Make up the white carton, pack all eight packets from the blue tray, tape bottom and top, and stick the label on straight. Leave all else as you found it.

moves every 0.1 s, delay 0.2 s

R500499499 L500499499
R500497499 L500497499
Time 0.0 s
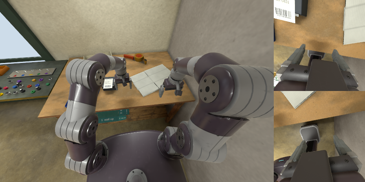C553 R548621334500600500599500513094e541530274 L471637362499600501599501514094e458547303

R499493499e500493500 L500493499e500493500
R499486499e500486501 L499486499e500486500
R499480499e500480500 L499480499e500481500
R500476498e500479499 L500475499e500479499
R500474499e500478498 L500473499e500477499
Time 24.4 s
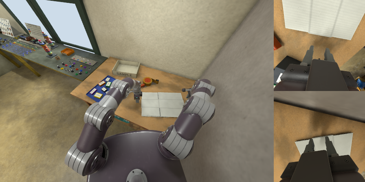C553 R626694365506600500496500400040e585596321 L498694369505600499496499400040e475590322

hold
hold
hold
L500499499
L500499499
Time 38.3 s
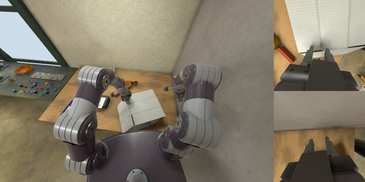C553 R584657350535593500500500400040e550552304 L480668350521598500500500400040e459557308

R484483511502499500500
R470467521503497501500
R466466522503487503500
R470473519502475505500
R477482514502465506500
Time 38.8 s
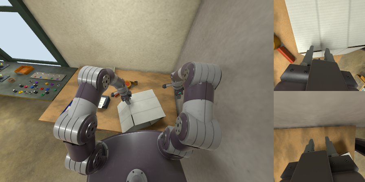C553 R577648356535594504504503400040e546547301 L480668350521598500500500400040e459557308

R483488511504459506518
R486491510506456503500
R487491509508457498540
R488490509511459492536
R488490509513460486500e498492488 Le500500499
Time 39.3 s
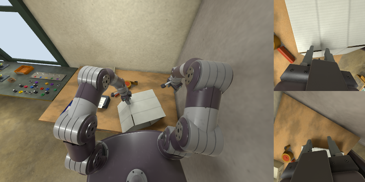C553 R566641363516594529567511426072e545541293 L480668350521598500500500400040e459557308

R490491508513463481500
R490492508514465479500
R488495507514464479500
R487495507512462480500
R487497506507460483500
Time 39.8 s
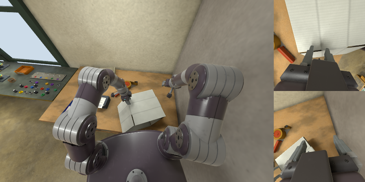C553 R561637369512579560599493490094e544541286 L480668350521598500500500400040e459558308

R487501505503459485500
R487505504503459486500
R488506502506459487500
R490507500509458487500
R493508500511459487500
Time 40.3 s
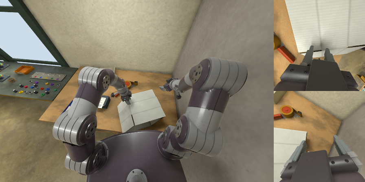C553 R553638372484572567573463557094e551540295 L480668350521598500500500400040e459558307

R495510499512459485500
R497512498511460482500 L498499498501500501500
R499514497507462478500 L487499491507503506500
R501514496503466477500 L478498483513505510500
R501508496501480485500 L484498486510504507500
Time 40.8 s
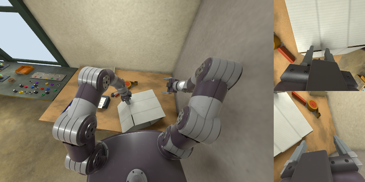C553 R551644372455570556502438579094e559546304 L479668350519598502499502400040e459556305

R500502497500493494500e500501504 Le498500489
Re500500502 Le498507491
R499500500500500500500e500500502 L499499500501500500540e497507490
R501504498500488493500e501499507 L495500499511504502540e498499485
R503510495500473483500e500503512 L489501497523508505540e500494481
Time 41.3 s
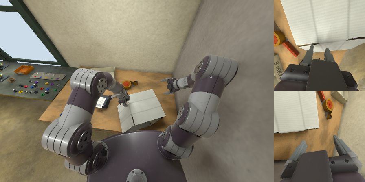C553 R551646371455577545471440574094e559546307 L474667346511599513494513401040e458554299

R504515493501463480500 L489501497529512503522e497496484
R504517493501459481500 L492502496531515499500
R504516494500461485500 L493504494523519494500e485510503
R504515494499464489500e501507512 L494507492511523491500e476511519
R504515493498464492500e500516516 L496511489506526488500
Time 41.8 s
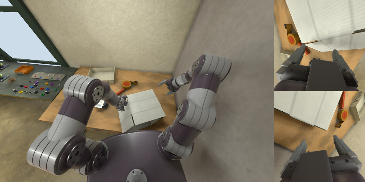C553 R554655369460590518417456536094e559551315 L470669345520583552473556422094e454556293

R504516493497461495500 L495514487510528486500
R506521491497463497500 L494516485514529485500
R509535489499473498500 L493519484517529486500
R512547488500485499500 L492524483516529489500
R514553488501494500500 L490531479510533496500
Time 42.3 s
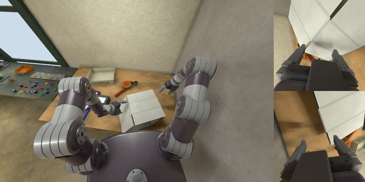C553 R557664365465593492408464481094e561562325 L468676339559565547456575450094e432573305

R508547489501499502500 L492532480505530503500
R491528489499501507500 L502523491503517503500
R477510490497502513500 L509512499502505499500
R471502490495501517500 L503503499502501493500
R469499490494500519500 L494497497503500489500
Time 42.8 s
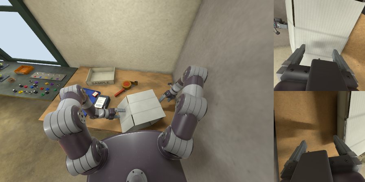C553 R558686359459590487414457473094e567577330 L466690332579556524446583484094e423590311

R468497490495500519500 L489494497504500485500
R469497490495501519500 L488495497505499483500
R470498490494501520500 L487496496505499483500
R472500491493500521500 L489497496505500485500
R476501492493500523500 L491497497504500488500
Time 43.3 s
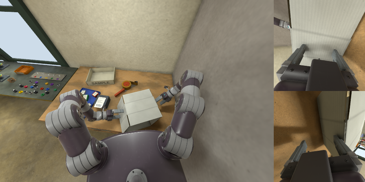C553 R542686354431569479434428480094e569587334 L463688331590534527468594490094e412602310

R479502493494500523500 L494498497503500492500
R482502493494501524500 L497499498502500494500
R483502493493501524500 L497499498501500495500
R483502494493500523500 L497499498501500496500
R482502494494500521500 L496499498502500495500
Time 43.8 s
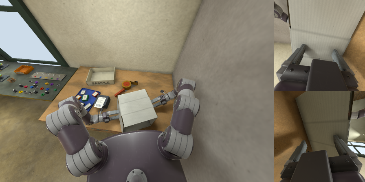C553 R530687351409531473470405491094e570610337 L459688329595515528485599496094e407611307

R481501493495500516500 L494500498503500492500
R481500493497500510500 L494500497503500490500
R484500494499501504500 L499500498502500493500
R490500496500501501500 L503499500501500496500
R494500497
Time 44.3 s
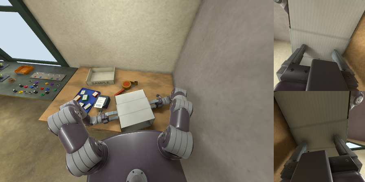C553 R520687348404500471500400500094e566625336 L456688328596501529499600500094e404620306

R495500497
hold
L506500500
R495499497 L506499500
R496498498 L505497500
R497494498499500499500 L504494499499500500500
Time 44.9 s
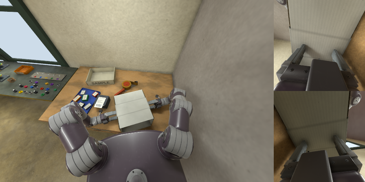C553 R520687348404500472500400500094e566625337 L455687328596499529501600501094e404620306

R496488497497500499500 L503488499497500500500
R494482496493500498500 L500481500492501498500
R491476495485501495500 L497475500484501496500
R489473494479503493500 L495473500478501494500
R489474493477504492500 L494474501476500494500
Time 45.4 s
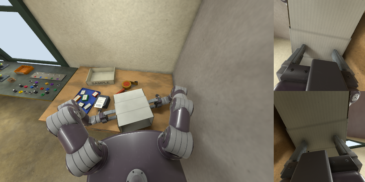C553 R518678347404500473496401517094e566617338 L453678328596500528505599484094e403612306

R490477493477505492500 L494477501476499495500
R490480494477506492500 L494479501476498496500
R490483494477506492500 L494482500476498496500
R490486493478505491500 L494485500476498497500
R490489493478505491500 L494489500477499497500
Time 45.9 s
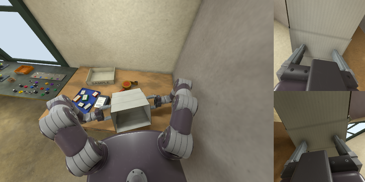C553 R515668345402503482488416553094e566600337 L449668329596504529513584447094e400599304

R490491494477506491500 L494492500476499498500
R490494494477505491500 L494494501476499499500
R490498494477505491500 L494497501476499499500
R490501493477504491500 L494500500476500499500
R490504493477504491500 L494504500476500500500
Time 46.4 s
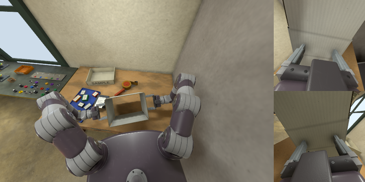C553 R510665343402514489483452586094e564590336 L443665329595514527517548414094e398591303

R490507494478504491500 L494507501476500500500
R490511494477503493500 L495510501476501498500
R490513494478502495500 L496513500478502497500
R492514495482501496500 L497514500483501498500
R494514496488501497500 L500513500488501499500
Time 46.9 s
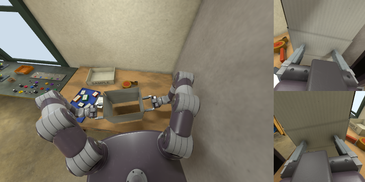C553 R506669341403520487484489598094e560590337 L438670330596520517516511402094e396593305

R496512497 L502512500
R499509498498500499500 L503509499499500500500
R502504499 L500504499
R507500499 L494500498
R514497501 L487497497
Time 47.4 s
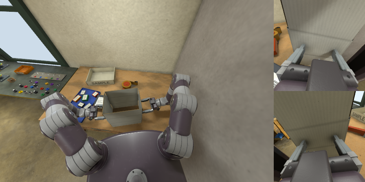C553 R506675340403521485485500599094e560595338 L437675330597520514515500401094e396599306

R516496501 L486496497
R510498500 L491497498
hold
hold
hold
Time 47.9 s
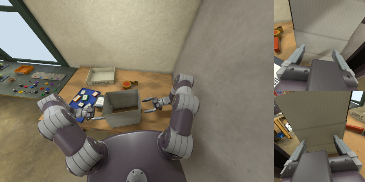C553 R511674341403521485485500599094e563594337 L432674329597521515515500401094e393598304

hold
hold
R501499499
R501499500
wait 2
R496481509501500499500 L503482489498499503500
R492463519503500498500 L506464479497499506500
R491455523504499498500 L507457474497499508500
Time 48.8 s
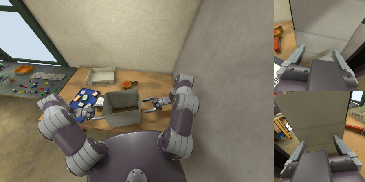C553 R511674341403521485485500599094e562591337 L432674328597521515515500401094e393594303

R491456522503499498500 L507458474497500508500
R490459521503499498500 L508460477496500507500
R488466517502499498500 L510466482497500506500
R485479507 L514479492
R482492497 L518491501499501501500
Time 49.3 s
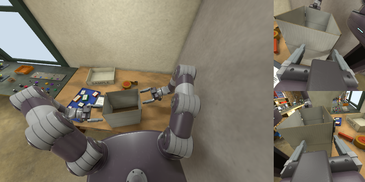C553 R505651354405527485483495598094e554572334 L436652317592536515518496402094e401565292

R480500494 L519499504
R480503495 L519503503
R480507495 L519506502
R481511495 L519509501499500499500
R483514496 L518513500497499499500
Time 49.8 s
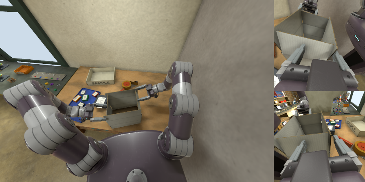C553 R495649353405528484482495598094e547571334 L445650317591538515518495402094e406563294

R484518496 L517517501496499499500
R487522497 L516521503494498500500
R488525497 L516523504492496501500
R489524498 L515523506493496502500
R501501506500500500500 L500501506500500501500
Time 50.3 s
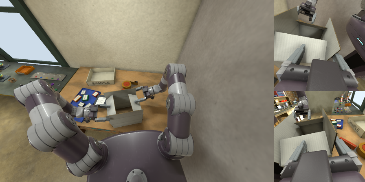C553 R490654355405527483481496598094e544577339 L449653318593535513518489402094e406568301

hold
R499497505 L501499506501499502500
hold
L502499496
hold
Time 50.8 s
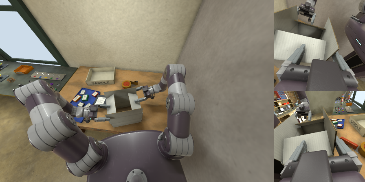C553 R491654353405526481480498598094e545575335 L449652317593534513518488402094e406566296

hold
hold
R496503499501501500500 L505503500499500501500
R493504498502501500500 L509506501499498502500
R491505497503501500500 L511507502500497502500
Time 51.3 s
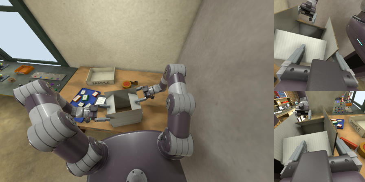C553 R491654353405527481480497598094e544575336 L449653317593535514519488403094e407566297

R489506495503501500500 L512509502499498502500
L508507501
hold
R500502499501500499500 L503502500
hold
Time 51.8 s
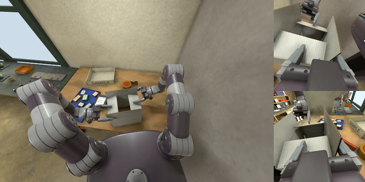C553 R488655353405527483481494598094e542576337 L452655319591538518524490403094e408566298

hold
R500504498 L503504498498500500500
R500508498 L504506498496499499500
R500509499 L504507499495499499500
R500509499501501500500 L503506499
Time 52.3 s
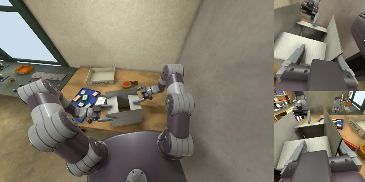C553 R487656353405528483481494598094e542577337 L453656319591538518524488404094e408567299

L502504499497500500500
L502502499498500500500
hold
hold
R504503499500499500500 L504499498492498499500
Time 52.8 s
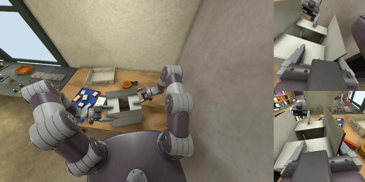C553 R487659353405528484482494598094e542578337 L454658319591538518525485404094e408568299

R505504499 L507498497485495497500
R505503500500499500500 L507497498483493497500
R504502500 L506496499482493497500
L504496501483494497500
R501502499 L501497505485494497488
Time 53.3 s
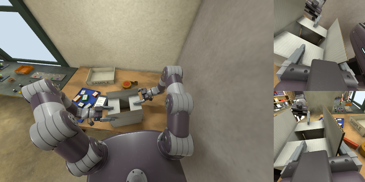C553 R488660353405527482480495598094e543580338 L456656318591538518532466411094e410566300

L500498508486495497500
L499500509488496498476
L498502507489495498500
L498505504489495498480
L498505501489495498500
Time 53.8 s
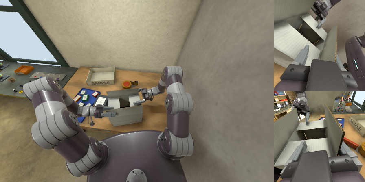C553 R489660353405527482480494598094e543580338 L456655322591537516536443426064e410567302

L498506499489497497476
L499503497492502494500
L500499496496508490476
L500497495498510488500
L499496496498509489500
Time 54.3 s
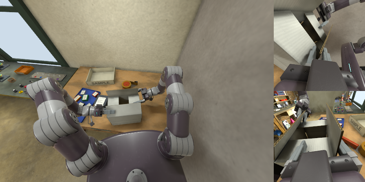C553 R488660353405527482480495598094e543580338 L456655322595530511530430435019e407573306

L499497497498504494500
L500498499497500498500
L500501501491498499500
R502499500 L499504503485498498500
R501489504498501499500 L499504502487498498500
